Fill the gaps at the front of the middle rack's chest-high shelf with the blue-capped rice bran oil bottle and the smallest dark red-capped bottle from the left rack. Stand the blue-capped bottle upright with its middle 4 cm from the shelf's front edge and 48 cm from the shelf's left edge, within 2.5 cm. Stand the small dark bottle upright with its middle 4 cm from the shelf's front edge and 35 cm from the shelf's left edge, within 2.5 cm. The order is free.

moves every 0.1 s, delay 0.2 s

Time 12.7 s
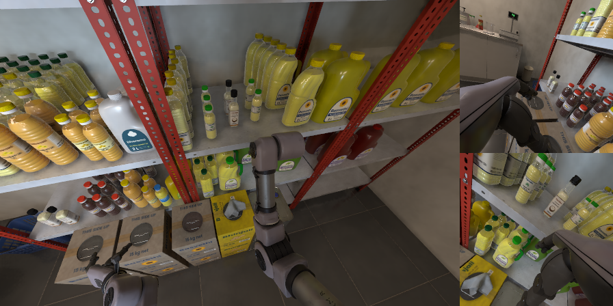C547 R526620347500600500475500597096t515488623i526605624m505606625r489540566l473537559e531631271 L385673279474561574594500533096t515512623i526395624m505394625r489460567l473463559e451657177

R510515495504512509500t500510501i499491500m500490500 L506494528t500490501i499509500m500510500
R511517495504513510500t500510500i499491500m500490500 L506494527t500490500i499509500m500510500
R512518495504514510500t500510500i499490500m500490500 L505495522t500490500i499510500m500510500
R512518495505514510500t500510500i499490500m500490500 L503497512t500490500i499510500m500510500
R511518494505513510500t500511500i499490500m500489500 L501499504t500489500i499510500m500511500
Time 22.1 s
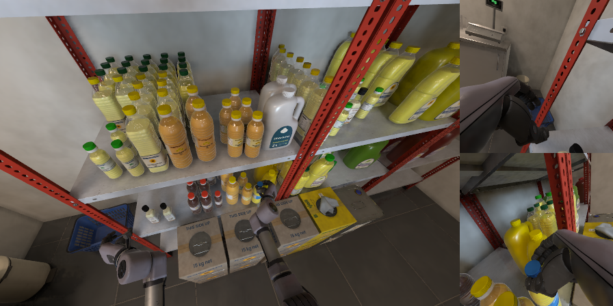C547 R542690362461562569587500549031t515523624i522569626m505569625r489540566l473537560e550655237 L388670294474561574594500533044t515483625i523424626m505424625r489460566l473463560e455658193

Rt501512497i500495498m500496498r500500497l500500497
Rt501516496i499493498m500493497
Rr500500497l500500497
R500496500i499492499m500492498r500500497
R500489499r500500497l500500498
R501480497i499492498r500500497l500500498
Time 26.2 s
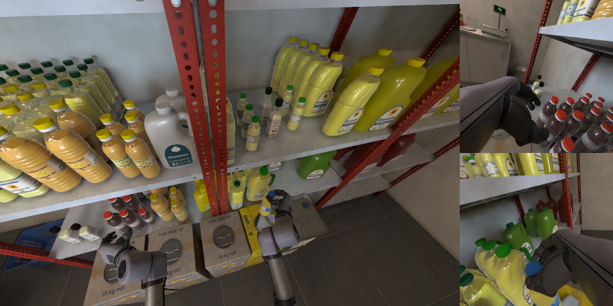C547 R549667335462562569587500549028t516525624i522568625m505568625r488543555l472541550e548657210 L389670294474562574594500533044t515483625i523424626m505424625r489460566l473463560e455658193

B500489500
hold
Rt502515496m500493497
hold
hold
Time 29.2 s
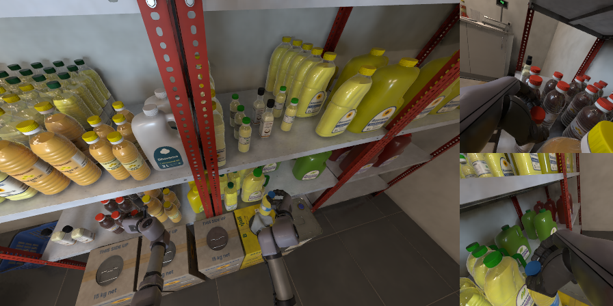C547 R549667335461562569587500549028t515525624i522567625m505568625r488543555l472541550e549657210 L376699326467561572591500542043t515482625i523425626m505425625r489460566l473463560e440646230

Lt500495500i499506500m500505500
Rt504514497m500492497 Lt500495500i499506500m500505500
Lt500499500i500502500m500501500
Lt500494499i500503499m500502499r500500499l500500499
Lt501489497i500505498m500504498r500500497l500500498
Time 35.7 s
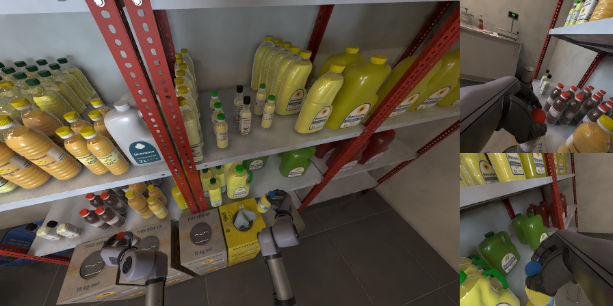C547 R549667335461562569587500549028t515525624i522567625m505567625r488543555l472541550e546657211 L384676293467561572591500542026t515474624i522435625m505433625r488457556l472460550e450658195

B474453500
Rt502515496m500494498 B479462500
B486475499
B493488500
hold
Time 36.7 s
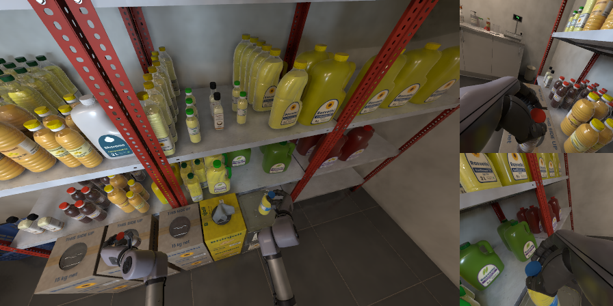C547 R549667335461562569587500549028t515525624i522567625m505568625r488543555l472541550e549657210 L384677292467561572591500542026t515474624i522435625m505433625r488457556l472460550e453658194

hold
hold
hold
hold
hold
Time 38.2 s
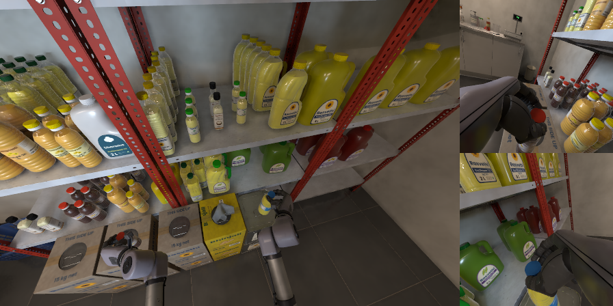C547 R549667335461562569587500549028t516525624i522568625m505568625r488543555l472541550e549657210 L384677292467561572591500542026t515474624i522435625m505433625r488457556l472460550e453658194

R499470507 L502473507500504500500
R499457512 L502463511500505500500
R499451513 L503460511500505500500
R499446513 L503459511500505500500
R498444513 L503460511500506500500
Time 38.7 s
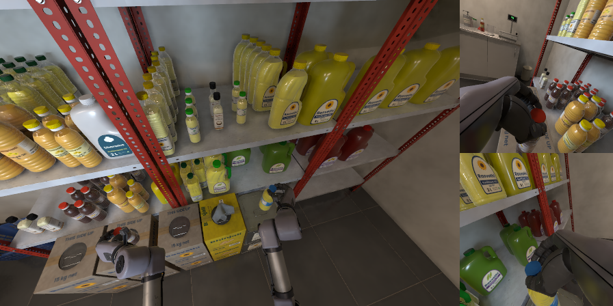C547 R549655338461562569587500549028t516525624i522568625m505568625r488543555l472541550e546657216 L385665295471562573593500537026t515474624i522435625m505433625r488457556l472460550e453658197

R498443514 L503459511500506500500
R499444515 L503459511501506500500
R499444514 L503459511501506500500
R499443514500499500500 L503459510500506500500
R498444514 L503460510500505500500
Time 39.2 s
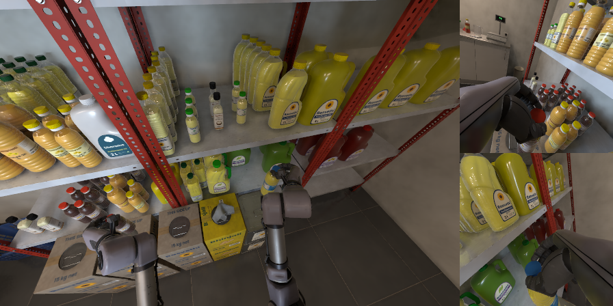C547 R548629344461562569587500549028t516525624i522568625m505568625r488543555l472541550e539653237 L387647300478561576596500528026t515474624i522435625m505433625r488457556l472460550e453656206

R499444514 L503460511500505500500
R499443514 L503459511500506500500
R499443514 L503459511500506500500
R499445513 L502461510500506500500
R499445514 L503461510500506500500
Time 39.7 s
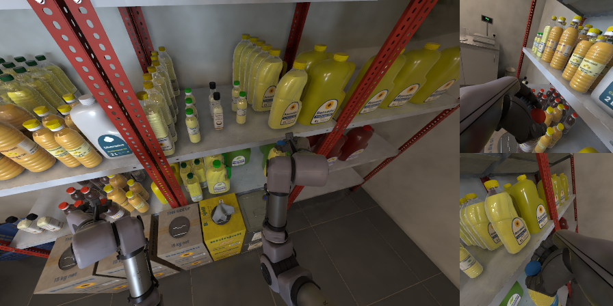C547 R547597352461562568587500550028t516525624i522568625m505568625r488543555l472541550e535639263 L389623306487561578599500517026t515474624i522435625m505433625r488457556l472460550e450652221

R498444516t501515496 L503458511500506500500
R497446521501499500500 L503458512500506500500
R494456530 L503459511500505500500
R491468541 L503459510500506500500
R488485549 L503459511500506500500
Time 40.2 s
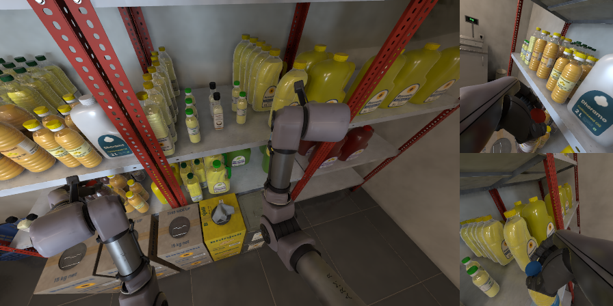C547 R546569361460562568586500550028t514525624i522568625m505568625r488543555l472541550e534617284 L391602312495562579600500506026t515474624i522435625m505433625r488457556l472460550e445643237

R486499550 L502461510500506500500
R487510545 L503460510501506500500
R490516538t504515496 L503460510501505500500
R493519525 L503464509500505500500
R496518514 L502470508500504500500
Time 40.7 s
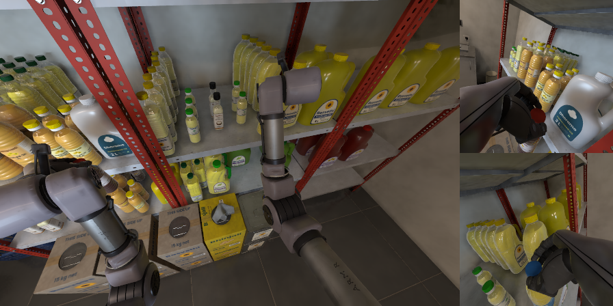C547 R540565383460562568586500551028t514525624i522568625m505568625r488543555l472541550e535603292 L393584317502562579600500497026t515474624i522435625m505433625r488457556l472460550e440628252

R498514505 L501483504
R500510502 L500494501500501500500
R500504500 Lt503489498i500505499
R500504500
hold
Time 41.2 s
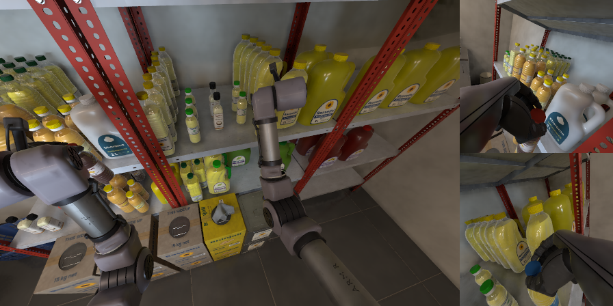C547 R538573390460561568586500550028t516525624i522568625m505568625r488543555l472541550e536606291 L394572320507562578600500491026t515474624i522435625m505433625r488457556l472460550e437618259

hold
hold
Lt500489498
hold
R500504500t500509498i500495499m500497499
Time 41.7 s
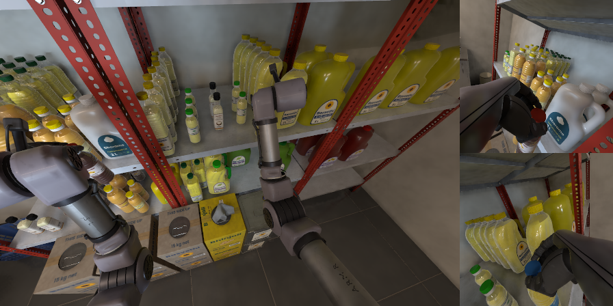C547 R538573390460561569586500550028t516525624i522568625m505568625r488543555l472541550e536606291 L394572320507562578600500491026t516474624i522434625m505433625r488457556l472460550e437619259

Rt500501500i500499500m500499500
Rt500499500i500501500m500501500
hold
Ri500501500m500501500
Rt499500500i500501500m500502500
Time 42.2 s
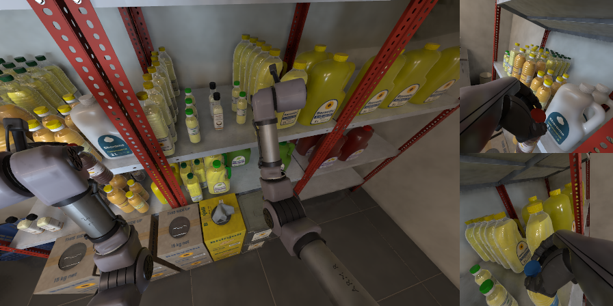C547 R538573390460561569586500550031t517523624i522569626m505568625r488543555l472541550e536606291 L394572320507562578600500491026t515474625i522434625m505433625r488457556l472460550e437619259

Rt500497500i500504500m500504500
Rt499492500i501508500m500507500r500498504l500498504
Rt499492500r500497506l500499504
Rt498494500m500504501r500498507l500499504
Rt499500500r500499506l500499505
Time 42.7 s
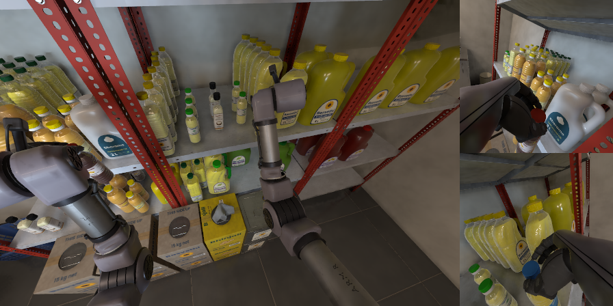C547 R538574390460561568586500550043t516517624i523575626m505574625r488542558l472539553e536607291 L394572320507562578600500491026t515474625i522434625m505433625r488457556l472460550e437618259

hold
R501497497r500500502l500499503
R506490489t500501500r500500501
R512484480t500501500r500500501
R518479471l500500501
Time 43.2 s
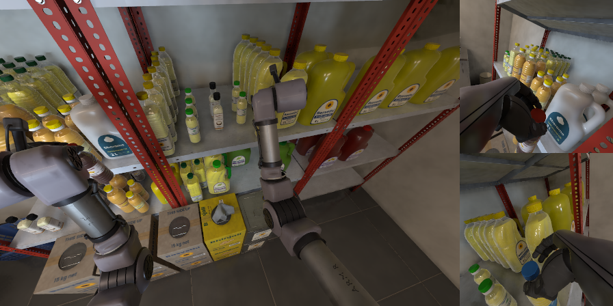C547 R539573389460561568586500550047t515516624i523577626m505577626r489540565l473538559e536607291 L394572320507562578600500491026t515474625i522434625m505433625r488457556l472460550e437619259

R523478465
R526478461
R526481462
R523485465
R518489473
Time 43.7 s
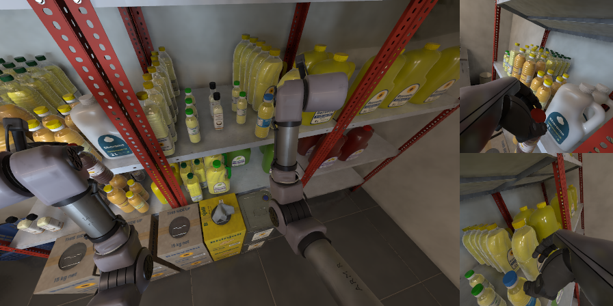C547 R549563372460561569586500550046t515516624i523577626m505577626r489540566l473538560e540607292 L394572320507562578600500491026t515474625i522434625m505433625r488457556l472460550e436619259

R509494486
hold
L500499501
hold
hold
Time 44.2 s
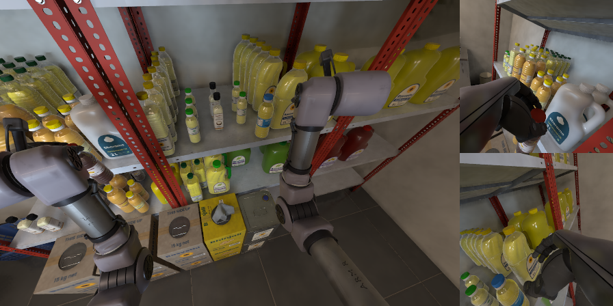C547 R556559363460561568586500550046t515516624i523577626m505577626r489540566l473538560e545607293 L394572320507562578600500491026t515474625i522434625m505433625r488457556l472460550e437619259

R500500500
hold
R499500500
hold
hold
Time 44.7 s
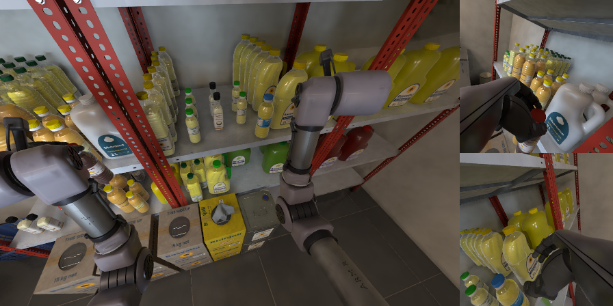C547 R556559363460561568586500550046t515516624i523577626m505577626r489540566l473538560e545607293 L394572320507562578600500491026t515474625i522434625m505433625r488457556l472460550e437618259

hold
hold
B500499500
B500498500
B500496500
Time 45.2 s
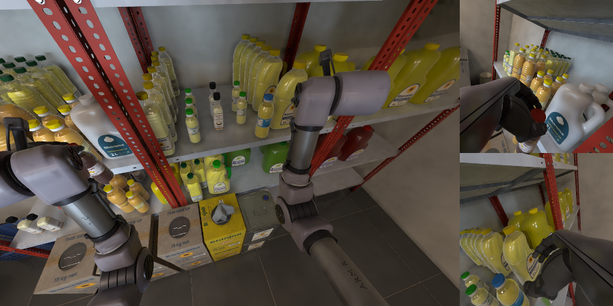C547 R555559363460561568586500550046t515516624i523577626m505577626r489540566l473538560e545607293 L394572320507562578600500491026t515474625i522434625m505433625r488457556l472460550e437618259

B500494500
B500492500
B500491500
B500490500
B500490500
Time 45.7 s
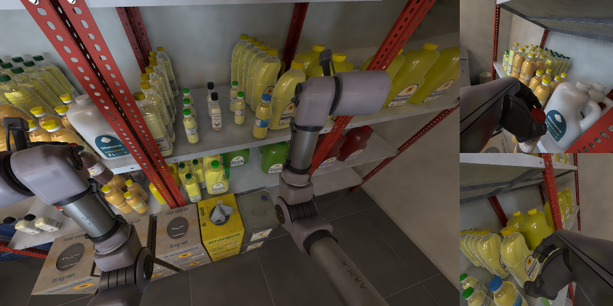C547 R555559363460561568586500550046t515516624i523577626m505577626r489540566l473538560e544607293 L394572320507562578600500491026t515474625i522434625m505433625r488457556l472460550e436618259

B501490500
B501490500
B500490500
B500490500
B500491500
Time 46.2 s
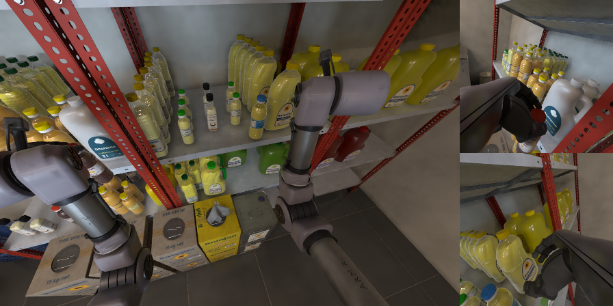C547 R555559363460561568586500550046t515516624i523577626m505577626r489540566l473538560e545607293 L394572320507562578600500491026t515474625i522434625m505433625r488457556l472460550e437618259

B500492500
Lt500488497i500505499 B500493500
R500500500 B500494500
hold
B500498500
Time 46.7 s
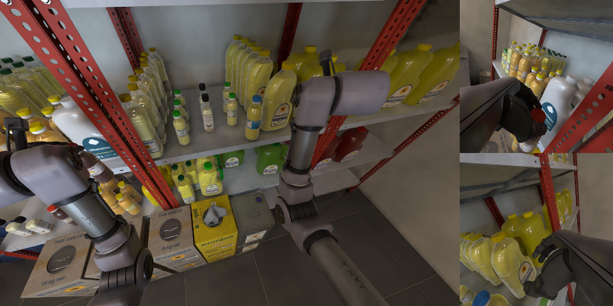C547 R555559363460561568586500550046t515516624i523577626m505577626r489540566l473538560e545607293 L394572320507562578600500491026t515474624i522434625m505432625r488457556l472460550e436618259

hold
B500498500
B500497500
Lt502489497 B500495500
B500494500
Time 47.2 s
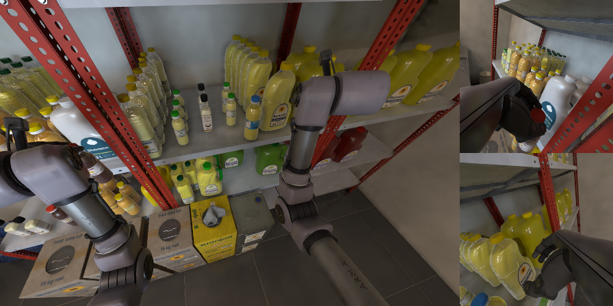C547 R555559363460561568586500550046t515516624i523577626m505577626r489540566l473538560e545607293 L394572320507562578600500491026t514474624i522434625m505432625r488457556l472460550e437618259

B500493500
B500492500
B500490500
B500489500
B500489500
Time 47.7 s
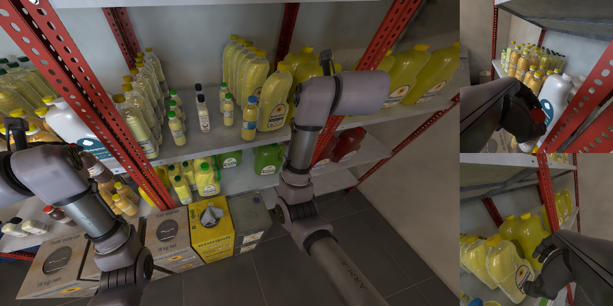C547 R555559363460561568586500550046t515516624i523577626m505577626r489540566l473538560e544607293 L394572320507562578600500491026t514474624i522434625m505432625r488457556l472460550e436618259

B500490500
B500490500
B500490500
B500491500
B500492500
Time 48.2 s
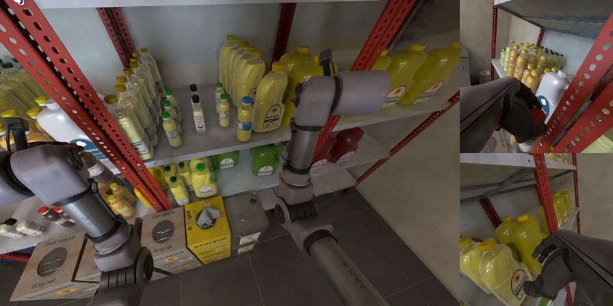C547 R555559363460561568586500550046t515516624i523577626m505577626r489540566l473538560e544607293 L394572320507562578600500491026t514474624i522434625m505432625r488457556l472460550e436618259

Lt503489498 B500494500
B501495500
B501496500
hold
hold
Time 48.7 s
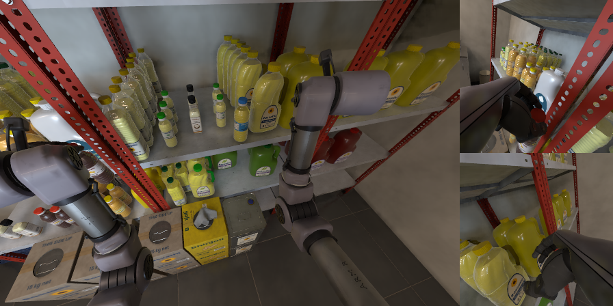C547 R555559363460561568586500550046t515516624i523577626m505577626r489540566l473538560e545607293 L394572320507562578600500491026t516474624i522434625m505432625r488457556l472460550e436618259

B499499500
B499497500
B500495500
B501493500
B500492500
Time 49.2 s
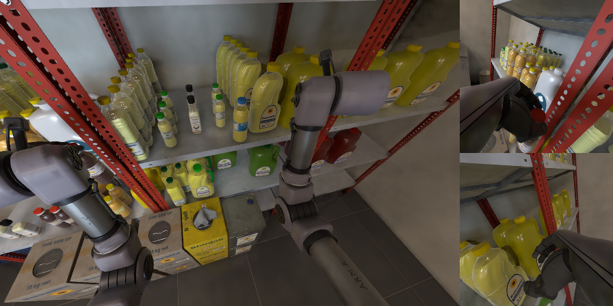C547 R555559363460561568586500550046t515516624i523577626m505577626r489540566l473538560e545607293 L394572320507562578600500491026t516474624i522434625m505432625r488457556l472460550e437618259

Lt500489497 B500491500
B500490500
B500490500
B500490499
B500490499
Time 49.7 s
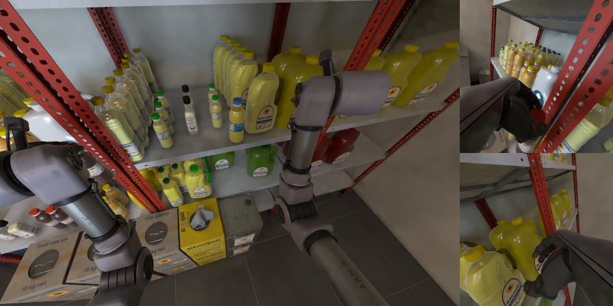C547 R555559363460561568586500550046t515516624i523577626m505577626r489540566l473538560e544607293 L394572320507562578600500491026t515474624i522434625m505432625r488457556l472460550e436618259

B500490500
B500490501
B500491500
B500492500
B500493500
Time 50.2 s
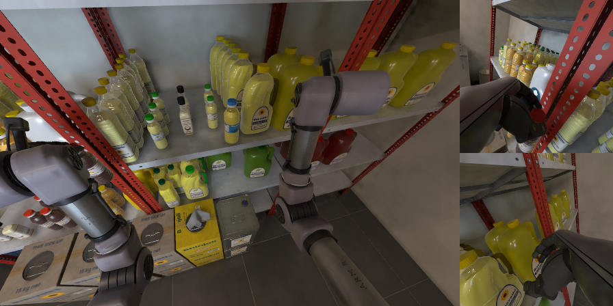C547 R555559363460561568586500550046t515516624i523577626m505577626r489540566l473538560e545607293 L394572320507562578600500491026t515474624i522434625m505432625r488457556l472460550e437618259

B500495500
B500497500
hold
B500499500
B500498500
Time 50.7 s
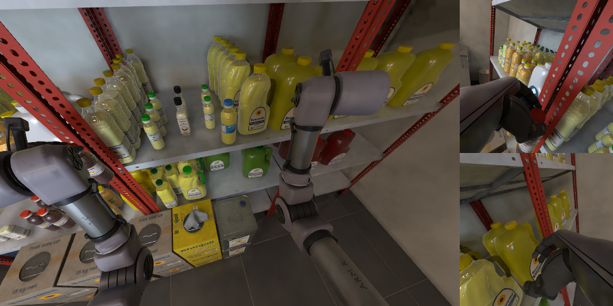C547 R555559363460561568586500550046t515516624i523577626m505577626r489540566l473538560e545607293 L394572320507562578600500491026t515474624i522434625m505432625r488457556l472460550e437618259

B500496500
B501495500
B501493500
B500492500
B500491500
